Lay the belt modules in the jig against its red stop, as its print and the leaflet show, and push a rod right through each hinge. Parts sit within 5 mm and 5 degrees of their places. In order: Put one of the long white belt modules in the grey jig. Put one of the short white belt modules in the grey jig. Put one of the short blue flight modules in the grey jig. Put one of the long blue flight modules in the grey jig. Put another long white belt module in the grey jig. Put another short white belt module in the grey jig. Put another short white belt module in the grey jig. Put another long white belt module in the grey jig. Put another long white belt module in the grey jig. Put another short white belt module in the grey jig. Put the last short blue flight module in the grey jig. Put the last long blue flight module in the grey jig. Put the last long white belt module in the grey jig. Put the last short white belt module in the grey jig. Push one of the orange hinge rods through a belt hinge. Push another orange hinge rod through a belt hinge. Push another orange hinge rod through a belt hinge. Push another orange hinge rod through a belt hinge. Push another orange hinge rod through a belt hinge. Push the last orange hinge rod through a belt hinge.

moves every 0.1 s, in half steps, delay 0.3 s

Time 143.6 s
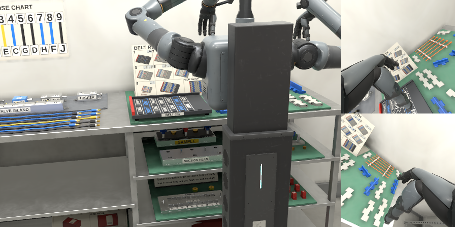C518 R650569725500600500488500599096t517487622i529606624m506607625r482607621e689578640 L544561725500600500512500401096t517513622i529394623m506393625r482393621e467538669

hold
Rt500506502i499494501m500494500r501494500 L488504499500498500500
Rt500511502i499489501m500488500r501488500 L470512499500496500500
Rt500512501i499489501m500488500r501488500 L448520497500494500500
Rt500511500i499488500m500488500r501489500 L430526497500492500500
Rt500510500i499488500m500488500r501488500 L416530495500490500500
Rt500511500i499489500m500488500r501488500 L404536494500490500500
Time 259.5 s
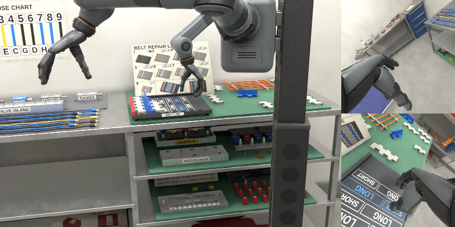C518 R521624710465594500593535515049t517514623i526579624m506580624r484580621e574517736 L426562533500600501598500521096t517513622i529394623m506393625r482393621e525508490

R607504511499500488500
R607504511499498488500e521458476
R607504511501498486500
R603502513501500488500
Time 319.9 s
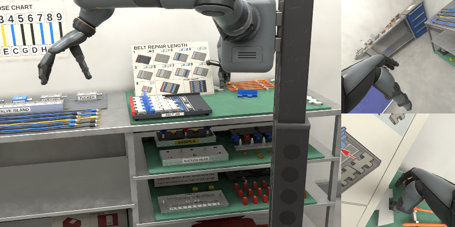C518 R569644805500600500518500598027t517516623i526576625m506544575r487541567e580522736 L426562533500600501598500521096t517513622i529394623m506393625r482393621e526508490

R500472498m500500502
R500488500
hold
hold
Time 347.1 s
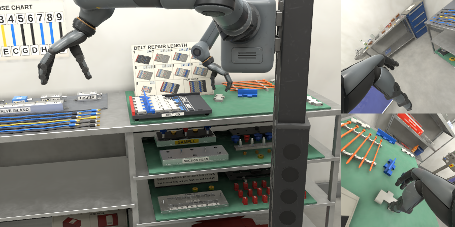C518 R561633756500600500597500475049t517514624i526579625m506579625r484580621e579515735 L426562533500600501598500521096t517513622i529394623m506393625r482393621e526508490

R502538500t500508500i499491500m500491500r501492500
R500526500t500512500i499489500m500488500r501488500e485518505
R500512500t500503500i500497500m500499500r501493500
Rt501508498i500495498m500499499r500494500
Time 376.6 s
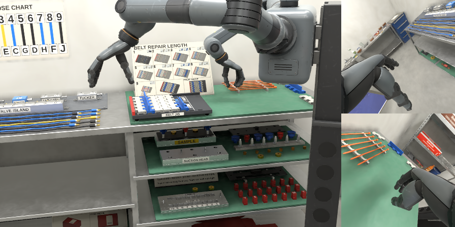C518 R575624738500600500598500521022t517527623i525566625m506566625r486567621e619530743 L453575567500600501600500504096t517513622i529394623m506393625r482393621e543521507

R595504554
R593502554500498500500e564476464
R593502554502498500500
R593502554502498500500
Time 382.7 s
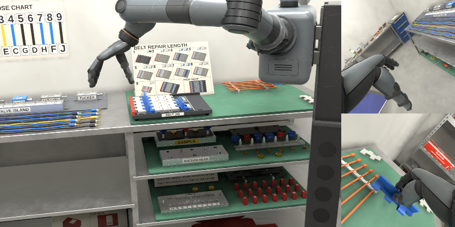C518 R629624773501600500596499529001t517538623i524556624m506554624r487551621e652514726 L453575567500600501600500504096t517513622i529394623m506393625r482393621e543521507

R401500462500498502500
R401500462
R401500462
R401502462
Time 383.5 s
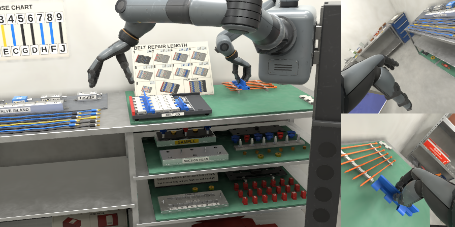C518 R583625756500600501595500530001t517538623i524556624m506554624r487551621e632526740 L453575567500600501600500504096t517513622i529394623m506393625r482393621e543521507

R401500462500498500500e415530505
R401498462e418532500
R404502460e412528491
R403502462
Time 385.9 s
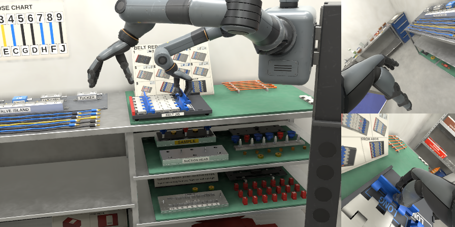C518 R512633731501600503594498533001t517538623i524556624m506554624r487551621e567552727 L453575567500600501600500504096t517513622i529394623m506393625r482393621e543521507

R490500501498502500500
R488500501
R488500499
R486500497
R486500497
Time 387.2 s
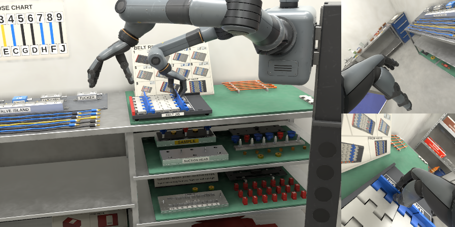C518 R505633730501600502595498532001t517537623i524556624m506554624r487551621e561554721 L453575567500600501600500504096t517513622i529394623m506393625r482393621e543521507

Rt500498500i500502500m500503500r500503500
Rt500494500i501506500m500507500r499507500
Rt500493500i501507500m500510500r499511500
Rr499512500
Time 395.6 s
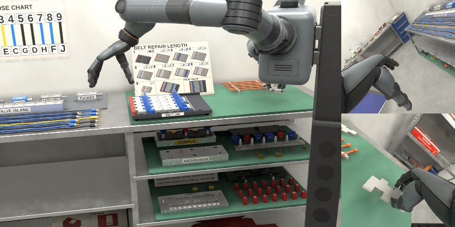C518 R620628731501600500599499514032t516522623i526571625m506571624r486565621e645509727 L453575567500600501600500504096t517513622i529394623m506393625r482393621e543521507

R389502481
R392502477500502502500
R394502473e427566527
R395502467
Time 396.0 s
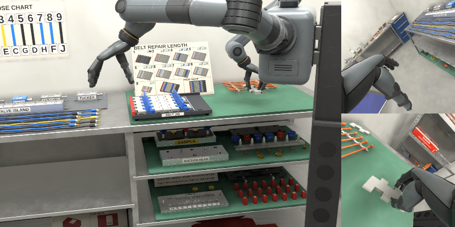C518 R599628729501600500599499514032t516522623i526571625m506571624r486565621e636524738 L453575567500600501600500504096t517513622i529394623m506393625r482393621e543521507

R395502461
R398502457t503519496i499488497m500494499
R398500457
R398500455e403540484
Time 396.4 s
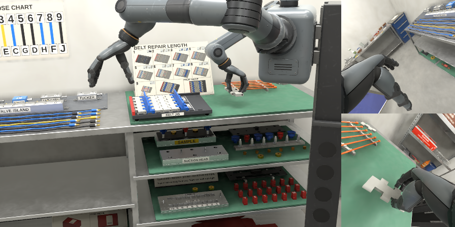C518 R572628723501600500599499513032t516522623i526571625m506571624r486565621e620540744 L453575567500600501600500504096t517513622i529394623m506393625r482393621e543521507

R400502456e396512477
R402502458e395500469
R413510465e413502467
R428520473e429506467
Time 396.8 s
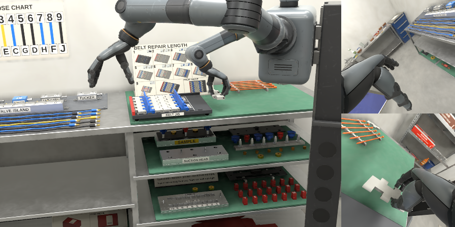C518 R553629714501600500599499514032t516522623i526571625m506571625r486565621e600552743 L453575567500600501600500504096t517513622i529394623m506393625r482393621e543521507

R447524485
R465524492
R484516498
hold
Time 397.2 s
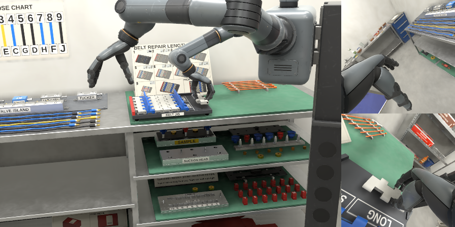C518 R532632706501600501599499514032t516522623i526571625m506571625r486565621e580553735 L453575566500600501600500504096t517513622i529394623m506393625r482393621e543521507

hold
R500498500
hold
R496504496
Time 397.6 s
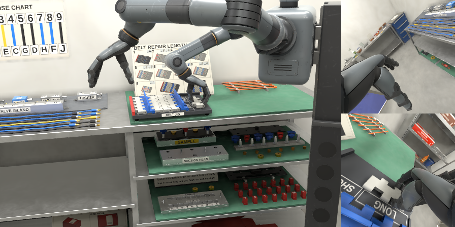C518 R529635706500600501599499514032t516522623i526571625m506571625r486565621e575555732 L453575567500600501600500504096t517513622i529394623m506393625r482393621e543521507

R495510491
R491510491
R488506495t502515497i499491498m500495499
Rt501505499i500497499m500498499
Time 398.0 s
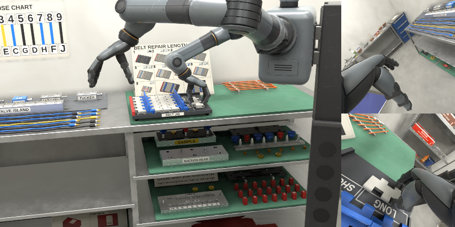C518 R528635705500600501599500514032t516522623i526571625m506571625r486565621e575555732 L453575567500600501600500504096t517513622i529394623m506393625r482393621e543521507

Rt500499500i500501500m500501500r500501500
Rt500499500i500501500r500502500
Rt500499500i500502500m500502500r500503500
Rt500498500i500502500m500503500r500503500
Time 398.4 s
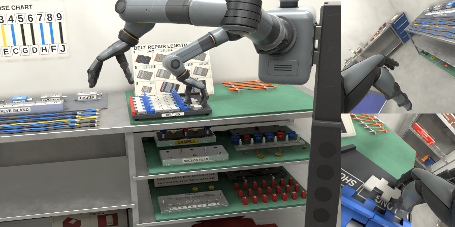C518 R526636704500600501599500514033t516521623i526571625m506571625r486565621e573557731 L453575567500600501600500504096t517513622i529394623m506393625r482393621e543521507

Rt500497500i500504500m500504500r500504500
Ri500503500
Rr499507500
R500500500
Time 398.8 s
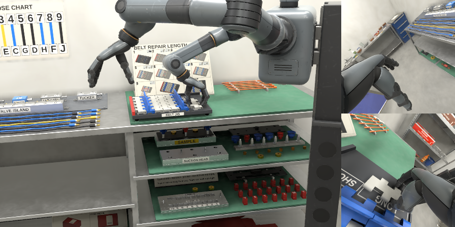C518 R526636704500600501599500514038t516519624i526574625m506574625r486568621e573557731 L453575567500600501600500504096t517513622i529394623m506393625r482393621e543521507

R500500500502502502500t501500500
R504496500500502516500
R508492503499500530500
R510490505500500536500m500499500
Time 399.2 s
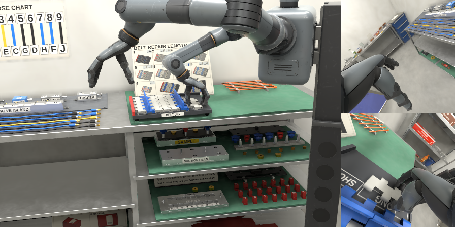C518 R526636704500600501599500514043t516517624i526576625m506576625r485575621e573557731 L453575567500600501600500504096t517513622i529394623m506393625r482393621e543521507

R509490509500502538500
R508492521500502538500
R506492535501500534500
R504496537499500526500
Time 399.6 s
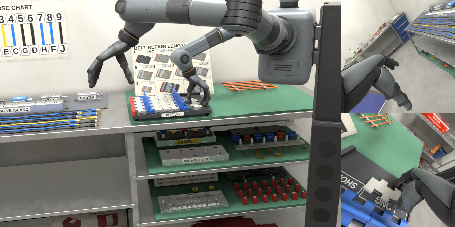C518 R527635705478598501597522513042t517517624i526576625m506576625r485576621e581553736 L453575567500600501600500504096t517513622i529394623m506393625r482393621e543521507

R501496532498500518500
R500498520
hold
hold
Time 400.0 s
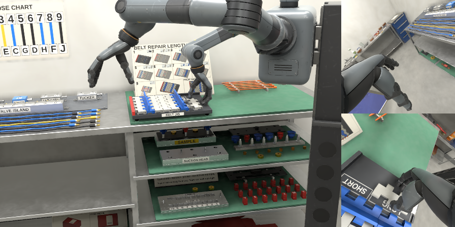C518 R527633711456590501589544512042t517517624i526576625m506576625r485576621e595548742 L453575567500600501600500504096t517513622i529394623m506393625r482393621e543521507

hold
R490504497500500502500
R480506496
R480504496
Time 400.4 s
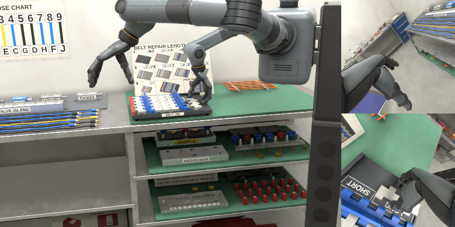C518 R527633713454589501588545512042t517517624i526576625m506576625r485576621e597547742 L453575567500600501600500504096t517513622i529394623m506393625r482393621e543521507

R482502496
R482502496
R480500498m500501500
R482500498
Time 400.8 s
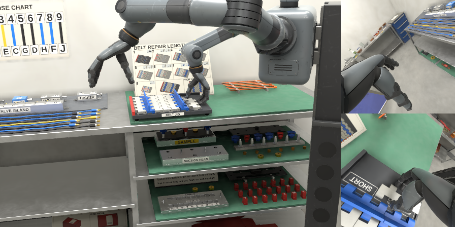C518 R524634712454589501588546512042t517517624i526576625m506575625r485576621e595548742 L453575567500600501600500504096t517513622i529394623m506393625r482393621e543521507

R486502499
R492502499
hold
Ri500499500
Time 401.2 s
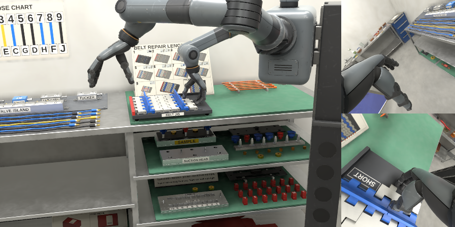C518 R520634712454589501588546512042t517517624i526576625m506576625r485576621e592549741 L453575567500600501600500504096t517513622i529394623m506393625r482393621e543521507

hold
R500498500
R506482501
R514464503
R525450511500498500500i500501500
R536446522500496496500t500498500i500504500m500503500r500503500
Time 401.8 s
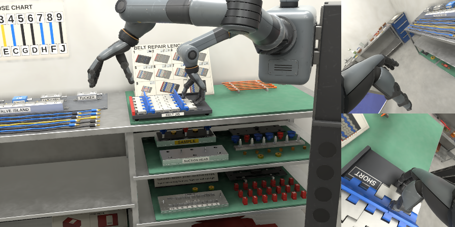C518 R519634711454589501588546512042t517517624i526575625m506576625r485576621e591550741 L453575567500600501600500504096t517513622i529394623m506393625r482393621e543521507

R554464544501494492500t500497500m500504500r500504500
R568488563501490488500i500503500m500503500
R577502572501490486500
R581504575501490486500t500499500i500501500
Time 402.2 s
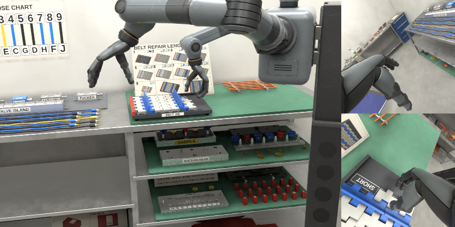C518 R525624714455589500588545513043t517517624i526576625m506577625r485577621e597544743 L453575567500600501600500504096t517513622i529394623m506393625r482393621e543521507

R581502575501490486500
R579502572501490486500
R579502574501490486500
R579502574501490486500
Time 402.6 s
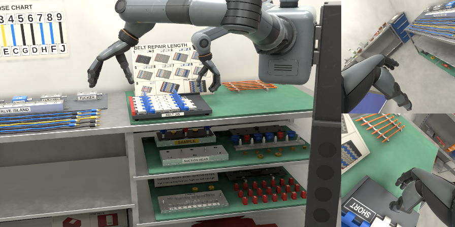C518 R541623729463593498591537520048t517514624i526579625m506580625r484580621e612537744 L453575567500600501600500504096t517513622i529394623m506393625r482393621e543521507

R579502574501492486500
R577502574503492486500
R577502572503492488500
R579502570503492488500
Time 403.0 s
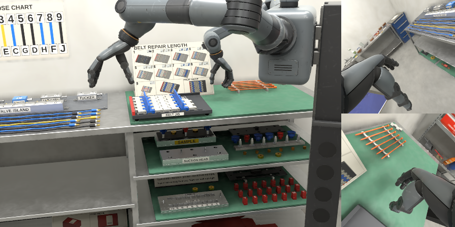C518 R558623745473596496592527528049t517514624i527579625m506580625r484580621e625531742 L453575567500600501600500504096t517513622i529394623m506393625r482393621e543521507

R581502573503492488500
R579502572503494490500
R579502574503494492500
R579502574503494492500
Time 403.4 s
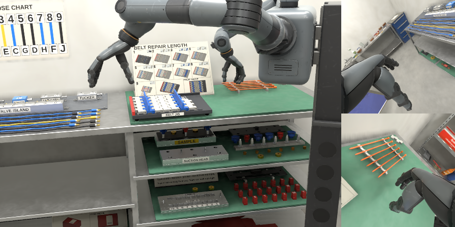C518 R574624759481598496592519533049t517514624i527579625m506580625r484580621e633525739 L453575567500600501600500504096t517513622i529394623m506393625r482393621e543521507

R581502573503494492500
R579502572503496492500
R579502572503496494500
R579502572503496494500
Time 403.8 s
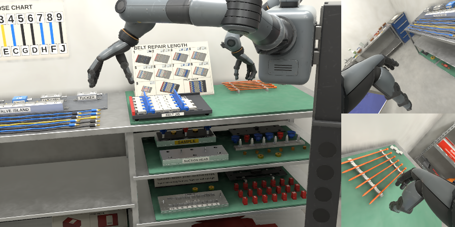C518 R591625775488599497592512538049t517514624i527579625m506580625r484580621e639521736 L453575567500600501600500504096t517513622i529394623m506393625r482393621e543521507

R581502573503498494500
R579500572502498496500
R581502573502496496500
R579502572
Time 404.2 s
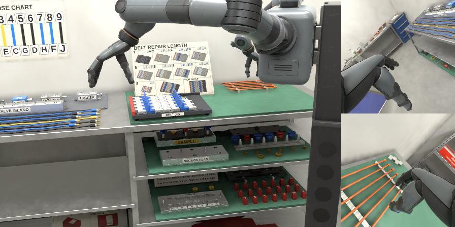C518 R611626793493600498591507542049t517514624i527579625m506580625r484580621e641520735 L453575567500600501600500504096t517513622i529394623m506393625r482393621e543521507

R579502572502498496500
R579502572502498496500
R579502570502498496500
R577504568502498496500
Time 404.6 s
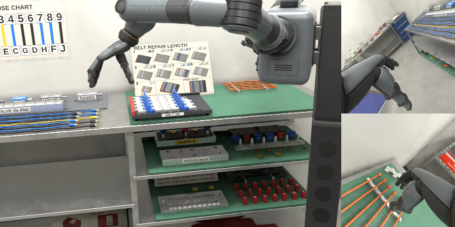C518 R629626809496600498590504544049t517514624i527579625m506580625r484580621e640522736 L453575567500600501600500504096t517513622i529394623m506393625r482393621e543521507

R566510559502498496500
R553518550e478556516
R531530531
R511534515502498500500
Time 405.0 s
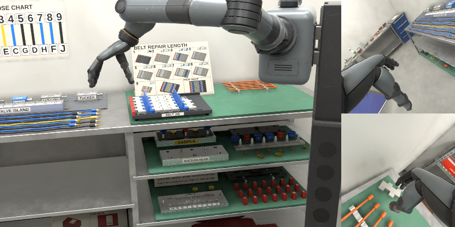C518 R644626823499600499589502545049t517514624i527579625m506580625r484580621e637530739 L453575567500600501600500504096t517513622i529394623m506393625r482393621e543521507

R504526502
hold
hold
R500500498
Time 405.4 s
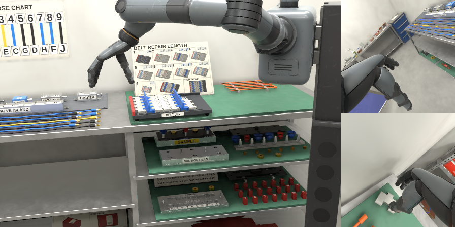C518 R654631832500600499589501546049t517514624i527579625m506580625r484580621e634541742 L453575567500600501600500504096t517513622i529394623m506393625r482393621e543521507

R500502498
R500516498
R500530496
R500542496
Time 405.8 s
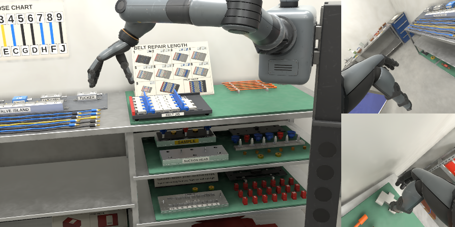C518 R654633832500600500589500546049t517514624i527579625m506580625r484580621e634542742 L453575567500600501600500504096t517513622i529394623m506393625r482393621e543521507

R502544498t500503500i500497500m500497500r500497500
R500538500t500509500i499492500m500491500r501492500
R500526500t500512500i499488500m500488500r501488500
R500512500t500505500i500498500m500499500r501494500
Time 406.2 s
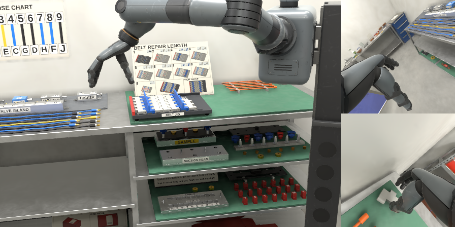C518 R654639831500600500589500546049t517514624i527579625m506580625r484580621e633546742 L453575567500600501600500504096t517513622i529394623m506393625r482393621e543521507

Rt501510498i500496499m500499499r500496500
Rt501518495i499492498m500498498
R502502500t501518496i499490498m500495499
Rt501517496i499488498m500493499r500496499
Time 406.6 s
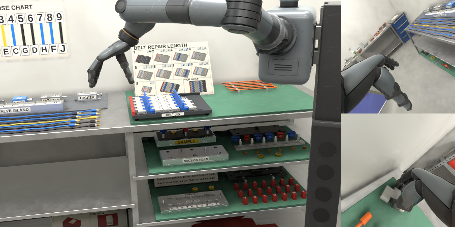C518 R654645831500600500589500546034t517521624i526572625m506572625r485570621e632552742 L453575567500600501600500504096t517513622i529394623m506393625r482393621e543521507

Rt502517496m500493498
R500498500m500493498
R500484500
R500462500
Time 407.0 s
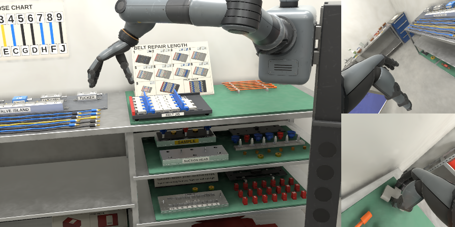C518 R654645831500600500589500546032t516524623i526573625m506573624r485570621e632552742 L453575567500600501600500504096t517513622i529394623m506393625r482393621e543521507

R498440498
R489430491
R465440472500502500500
R438460453500504500500
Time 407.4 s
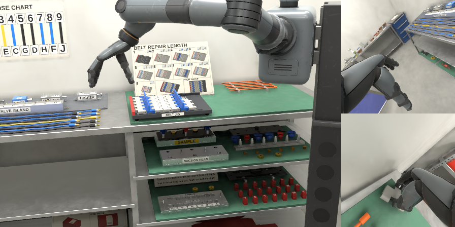C518 R654640831500600500589500546032t516523623i526572625m506572624r486568621e633548742 L453575567500600501600500504096t517513622i529394623m506393625r482393621e543521507

R421480444
R414494441498502500500
R412502439498504500500
R412504437
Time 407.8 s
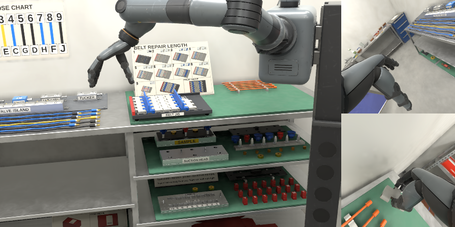C518 R647629826500600501589500545032t516523623i526572625m506572624r486568621e636532740 L453575567500600501600500504096t517513622i529394623m506393625r482393621e543521507

R412502437498502500500
R412502439498504500500
R412502437
R412502437498504502500
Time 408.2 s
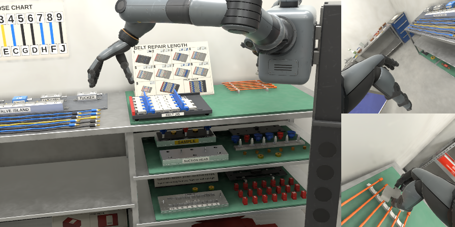C518 R626628811500600501590499543032t516523623i526572625m506572624r486568621e638526738 L453575567500600501600500504096t517513622i529394623m506393625r482393621e543521507

R414502439498506502500
R414502439500506500500t503518495
R414502439500506500500
R412502437498506500500
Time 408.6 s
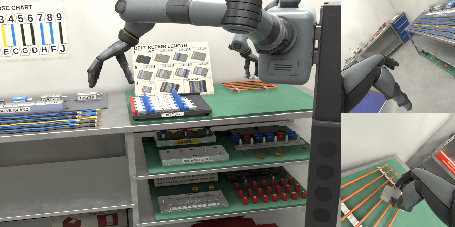C518 R607628797500600500591500541032t516523623i526572625m506572624r486568621e636526739 L453575567500600501600500504096t517513622i529394623m506393625r482393621e543521507

R414502437498508500500e454518513
R414502439498508500500
R412500439500508502500
R416502437500508500500
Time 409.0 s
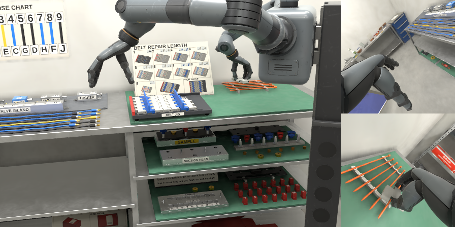C518 R588629784500600500593500536032t517524623i526572625m506572624r486567621e630530741 L453575567500600501600500504096t517513622i529394623m506393625r482393621e543521507

R414502437498510500500
R414502439498510500500
R414502439500510502500
R414500439500510502500
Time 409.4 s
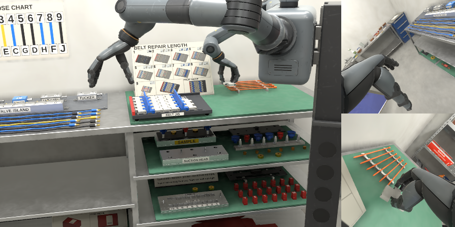C518 R571629772500600501595500531032t517524623i526572625m506572624r486567621e619534744 L453575567500600501600500504096t517513622i529394623m506393625r482393621e543521507

R414500437498512500500
R414500437498512500500
R414502439500510500500
R417504443500510502500
